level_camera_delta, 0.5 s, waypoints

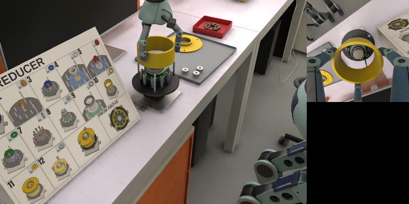R 6 474 873, 0 100 1, -100 0 5, 107, tips 0 -63 147, 54 31 147, -52 30 147. Base. Camera 657, 0 61 79, 100 0 0

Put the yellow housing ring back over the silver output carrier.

R498559498499500501485t500513501i479489499m520490499 B500500500
